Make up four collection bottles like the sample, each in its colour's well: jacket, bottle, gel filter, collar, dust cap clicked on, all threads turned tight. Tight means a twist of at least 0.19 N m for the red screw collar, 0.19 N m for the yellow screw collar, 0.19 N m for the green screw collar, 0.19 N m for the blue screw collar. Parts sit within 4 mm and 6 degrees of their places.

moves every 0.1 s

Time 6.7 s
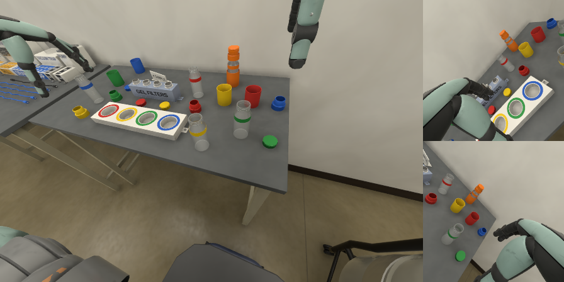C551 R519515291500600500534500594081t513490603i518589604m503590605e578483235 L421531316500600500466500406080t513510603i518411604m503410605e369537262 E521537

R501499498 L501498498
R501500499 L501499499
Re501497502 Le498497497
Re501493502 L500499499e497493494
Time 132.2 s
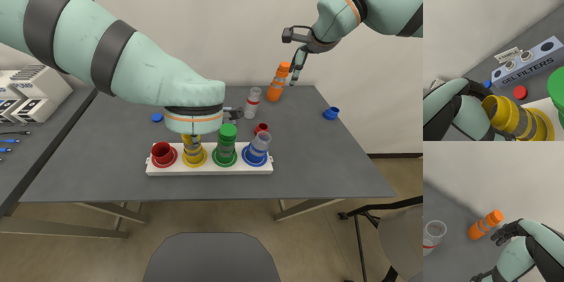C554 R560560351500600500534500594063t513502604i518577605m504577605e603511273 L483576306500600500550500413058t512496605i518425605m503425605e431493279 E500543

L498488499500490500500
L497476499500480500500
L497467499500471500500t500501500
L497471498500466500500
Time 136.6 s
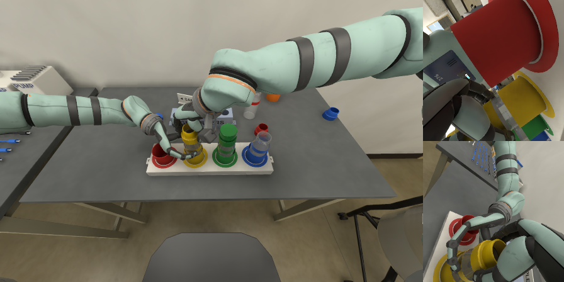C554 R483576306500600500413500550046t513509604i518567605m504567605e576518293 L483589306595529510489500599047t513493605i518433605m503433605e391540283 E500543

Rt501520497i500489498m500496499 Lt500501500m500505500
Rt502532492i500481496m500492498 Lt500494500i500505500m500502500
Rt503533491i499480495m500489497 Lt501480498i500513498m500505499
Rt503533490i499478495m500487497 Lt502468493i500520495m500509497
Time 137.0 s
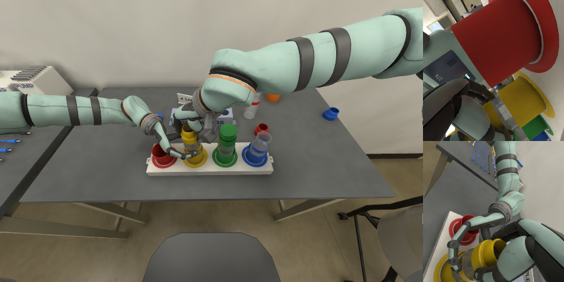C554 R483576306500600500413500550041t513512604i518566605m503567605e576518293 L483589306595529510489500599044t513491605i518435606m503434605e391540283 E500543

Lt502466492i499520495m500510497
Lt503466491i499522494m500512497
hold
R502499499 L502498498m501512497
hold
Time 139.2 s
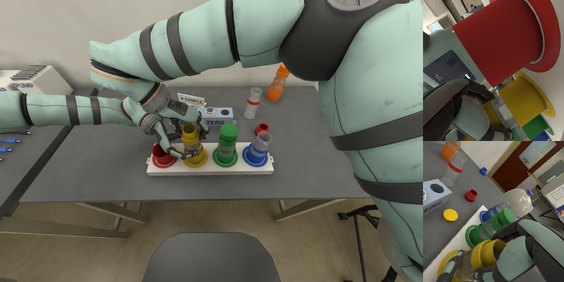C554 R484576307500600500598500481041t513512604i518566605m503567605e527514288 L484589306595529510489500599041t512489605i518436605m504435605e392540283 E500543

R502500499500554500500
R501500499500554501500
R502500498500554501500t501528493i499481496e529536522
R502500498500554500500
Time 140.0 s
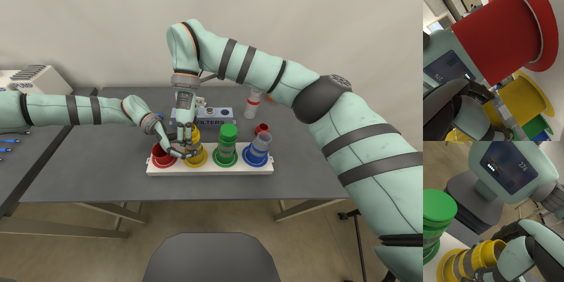C554 R484576306501600500470500404042t512512604i517566605m503566605e552548301 L483589306595529510489500599041t513490605i518436605m504436605e391540283 E500543

R501499499501555501500e533547496
R500499499501555501500
R500499499501554501500
R500499499501546501500
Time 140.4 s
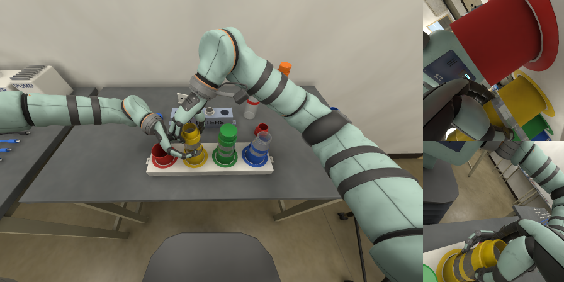C554 R484576306501600499409501458042t512512604i517566605m503567605e565565299 L483589306595529510489500599041t513490605i518436605m504436605e391540283 E500543

R500499500501535501500t501522496i500486498m501492499
R500498500501519501500t500507499i500495499m500497499
R500498499t500499500i500501500m500501500
R500498499501501500500t500499500i499501500
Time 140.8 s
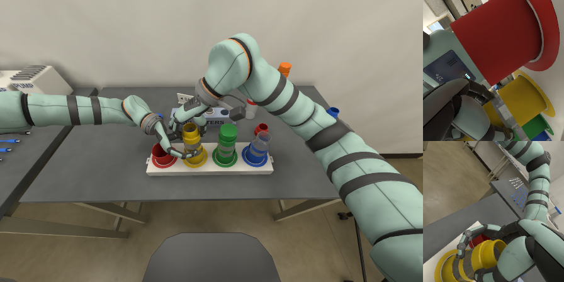C554 R484576306500600499400500490044t512511604i518567605m503568605e568569297 L483589306595529510489500599041t514490605i518436605m504436605e391540283 E500543

Rt500499500i499502500m500502500
Rt500499500i499502500m500502500
Rt500494500i500505500m500506500
Rt500492500i500509500m500507500
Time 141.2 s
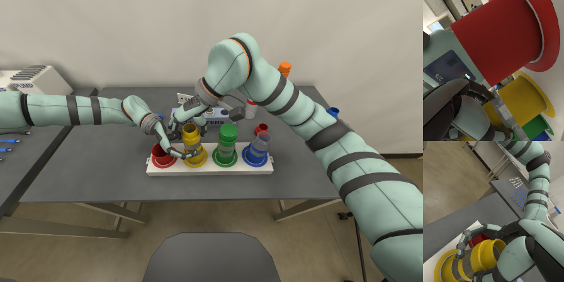C554 R484576306500600500400500490053t512506605i517571605m503572605e568569297 L483589306595529510489500599041t514490605i518436605m504436605e391540283 E500543

Rt501495500i501506500m500504500
R501498499i500502500 Lt501466490
R501498499500494500500t500501500i500499500
R502499499500478500500t500501500
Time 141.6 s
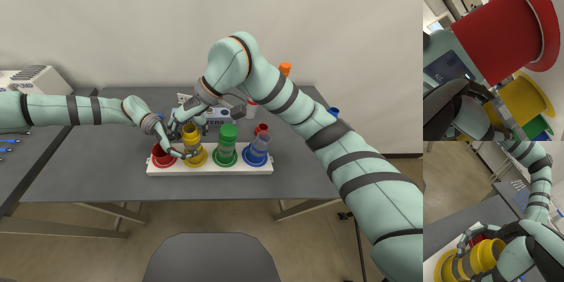C554 R484576306500600500402500482059t513503605i517575605m503575605e568568298 L483589306595529510489500599041t513489605i518436605m504436605e391540283 E500543

R502500499500462500500
R501500500500452500500e481477507
R500499500500447500500
R500498499500445500500
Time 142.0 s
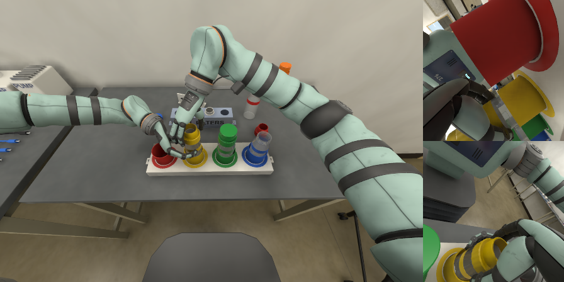C554 R484577306501600500440500420059t513504605i517575605m503575605e560558300 L483589306595529510489500599041t513489605i518436605m504436605e391540283 E500543

R501498499501445501500
R501498499501446501500
R500498499501446501500
R500498499500445501500
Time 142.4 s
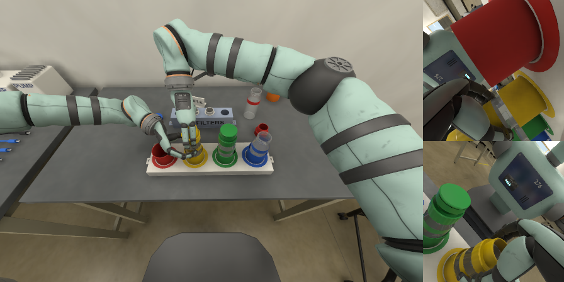C554 R484577306500600500509500400059t513504605i517575605m503575605e544537300 L483589306595529510489500599041t513489605i518436605m504436605e391540283 E500543

R501499499501445500500
R501499499501445500500
R501499499501445500500
R501499499501445500500
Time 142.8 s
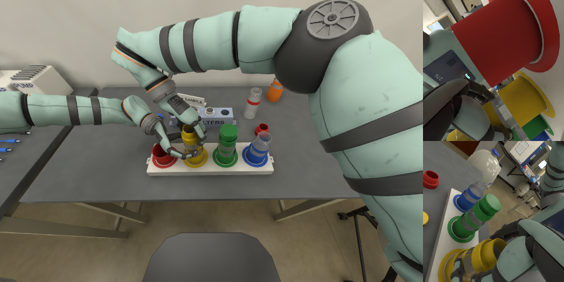C554 R484576307500600500586500449059t513504605i517575605m503575605e529520291 L484589306595529510489500599041t513489605i518436605m504436605e392540283 E500543

R501499499500445500500e492481488
R501499498500445500500
R501499498500445501500
R501498499500446501500
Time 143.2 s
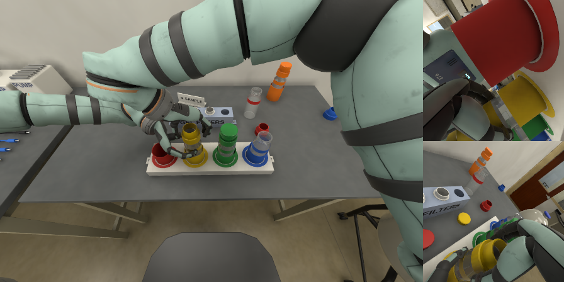C554 R484576307500600500595500531059t513504605i517575605m503575605e529510287 L484589306595529510489500599041t513489605i518436605m504436605e392540283 E500543

R500498498500446500500
R500498498500446500500e528491504
R501498498500447501500
R501499499500447501500
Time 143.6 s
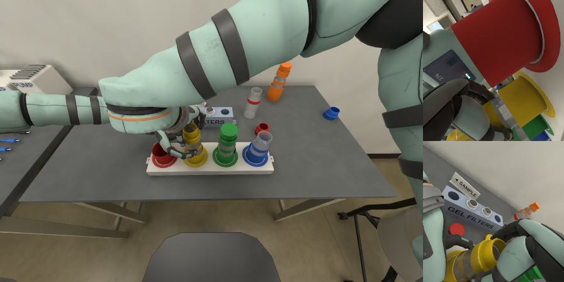C554 R484576307500600500540500592059t513504605i517575605m503575605e541505288 L484589306595529510489500599041t513489605i518436605m504436605e392540283 E500543

R501499499500446500500
R501498498500447501500
R501498498500447501500e552519510
R502499498499447500500 Lt503467491
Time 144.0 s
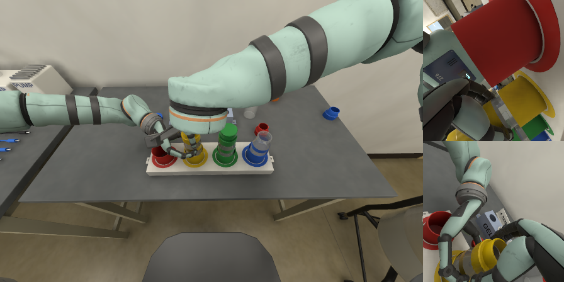C554 R483576306501600500458500591059t513504605i517575605m503575605e561508291 L483589306595529510489500599041t513489605i518436605m504436605e391540283 E500543

R502499499499449501500t500503500i500497500m501496500
R502499500499458501500t500504500i500495500m501495500
R501499501500469501500t500504500m500495500
R500498500500484501500t500504500i500495500m500495500
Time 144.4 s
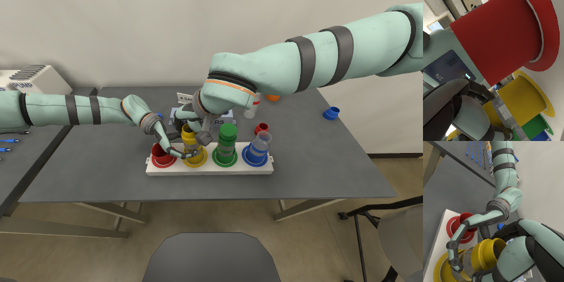C554 R483576306500600501416500554050t513507605i517570605m504570605e575516292 L483589305595529510489500599041t513489605i518436605m504436605e391540283 E500543

Rt500504500i500495500m500495500
Rt500504500i500495500m500495500
R501499499t500501500i500499500m500499500
Rt500511499i500494499m500497499
Rt501522496i500487498m500494498
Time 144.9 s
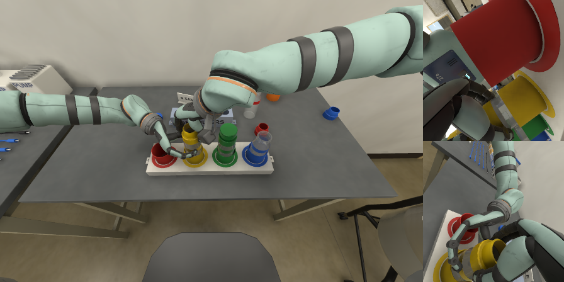C554 R484576306500600500415500553045t513510605i517567605m503567605e576517292 L483589306595529510489500599041t513489605i518436605m504436605e391540283 E500543

Rt502528494i500483497m500491498
hold
R500499499500513500500t502528493i499480496m500489498
R500499498499532500500
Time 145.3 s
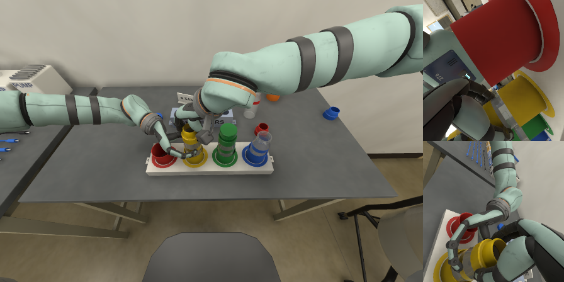C554 R484576306500600500420500560042t512512604i518566605m503566605e575516292 L483589305595529510489500599041t513489605i518436605m504436605e391540283 E500543

R500499498500545500500i499481496
R499499499500551499500
R499499499500554499500
R500499499501555500500
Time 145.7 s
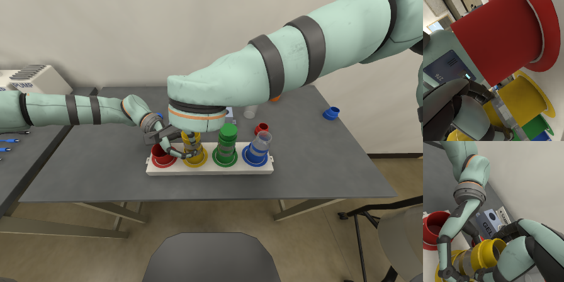C554 R483576306500600499482501598042t512512604i518566605m503566605e558507291 L483589306595529510490500599041t513489605i518436605m504436605e391540283 E500543

R501500499501555500500
R501499499500555499500
R501499499500555499500
R501499499500555499500e464511497
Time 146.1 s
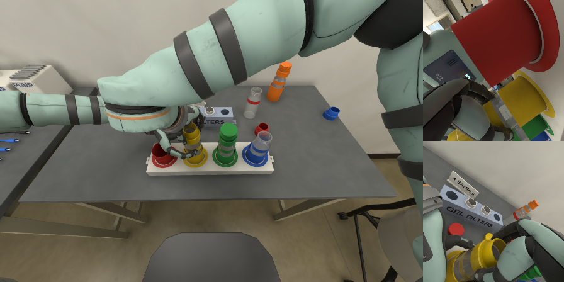C554 R483576307500600500561501579042t512512604i518566605m503566605e538505287 L483589306595529510489500599041t513489605i518436605m504436605e391540283 E500543

R502499499500555499500
R502500499500555500500
R502500499500554500500
R501499499500553500500t504528493
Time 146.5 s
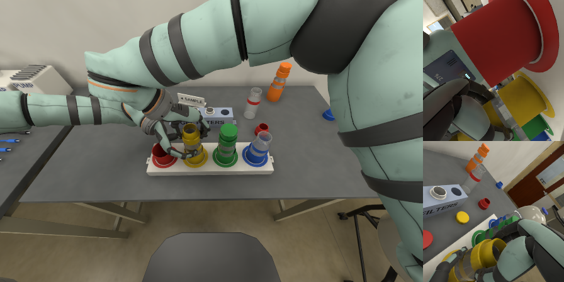C554 R484577307500600500600500506042t512512604i518566605m503566605e528512287 L484589306595529510489500599041t513490605i518436605m504436605e392540283 E500543

R501499499500554500500
R502499499500554500500e506526514
R502499498500553500500
R502500499500553500500
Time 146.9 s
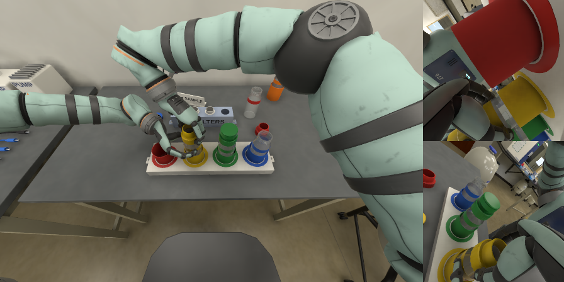C554 R484576306500600500572500430042t513512605i518566605m503566605e530522292 L484589305595529510489500599041t513490605i518436605m504436605e391540283 E500543

R502499499501554500500
R503500498501554500500e540547519
R503500498500554501500
R502499499501555501500
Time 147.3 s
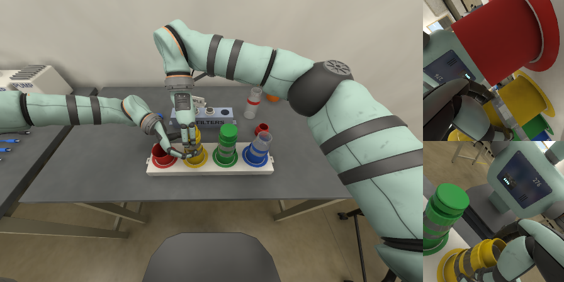C554 R484577306501600500497500400042t513512605i518566605m503566605e547541300 L484589306595529510489500599041t513490605i518436605m504436605e391540283 E500543

R501500499501555501500
R501499499501555501500
R501499499501555501500e531543494
R501499499501554501500
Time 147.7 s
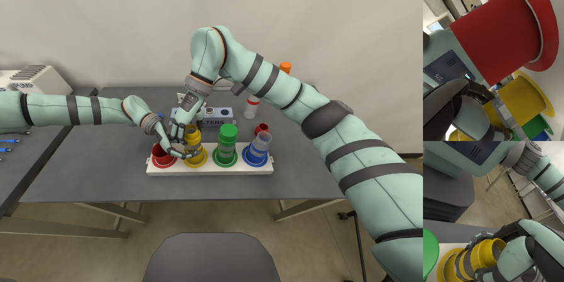C554 R484577306501600500423501436042t512512605i518566605m503566605e562560300 L484589306595529510489500599041t513490605i518436605m504436605e391540283 E500543

R500499499501548501500
R500499499501539501500t503525495i499483497m501490498
R500498499501524501500t501512498i500492499m501496499
R501497499502509501500t500499500i500501500m500501500
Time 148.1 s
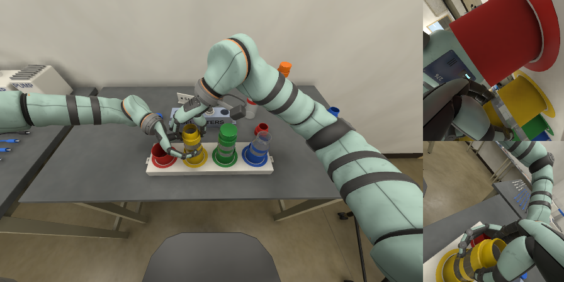C554 R484577306501600499401500489043t512511605i517566605m503566605e568568298 L483589306595529510490500599041t513489605i518436605m504436605e391540283 E500543

hold
Rt500499500i500502500m499501500
Rt501499500i500502500m500502500
Rt501497500i500504500m500504500
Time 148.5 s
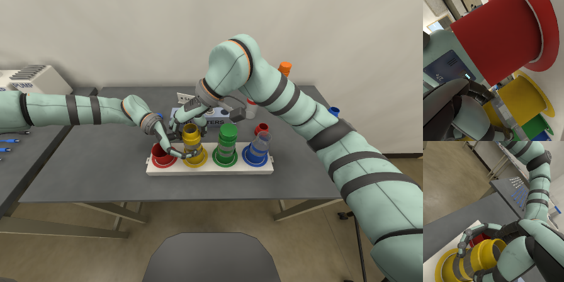C554 R484577306500600500400500490047t512509604i518569605m503569605e569568297 L483589306595529510489500599041t513490605i518436605m504436605e391540283 E500543

Rt501493500i500507500m500508500
Rt500494500i500505500m500505500
Rt500497500i500502500m501502500
R500498499500498500500m501500500
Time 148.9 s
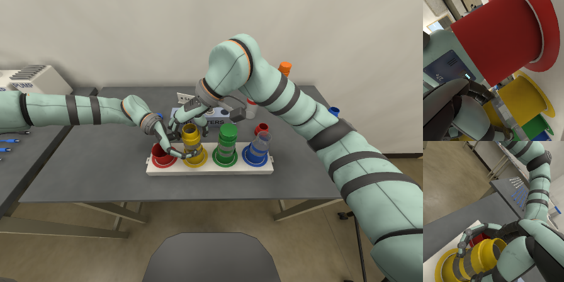C554 R484577306500600500400500490059t513503605i518575605m503575605e569568297 L483589306595529510489500599041t513490605i518436605m504436605e391540283 E500543

R501499499500483500500
R502500499500465500500
R501500500500454500500e483480506
R501499500500449500500
